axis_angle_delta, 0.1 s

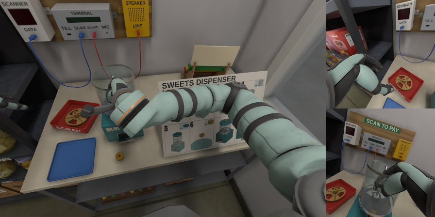R 487 13 250, 46 42 -78, 88 -32 35, 0, tips 13 34 103, 18 44 105, 2 42 102. L 500 240 279, 40 -41 -82, -70 -71 1, 46, tips 13 -10 105, 18 -68 105, 3 -69 105. Base. Head -19 42. Camera 137 -26 567, 61 -24 -75, -32 -95 4

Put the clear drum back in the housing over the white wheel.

right position: 0.1 -0.1 -0.5; rotation: -0.91 -0.40 0.02 0.7; thumb: 0.1 2.9 -1.7; index: -0.3 -2.5 -1.5; middle: 0.2 -0.8 -0.5
left position: 0.0 0.0 0.0; gripper: 4.6; thumb: 0.0 0.0 0.0; index: 0.0 0.0 0.0; middle: 0.0 0.0 0.0
base: 0.0 0.0 0.0
head: 0.2 0.0
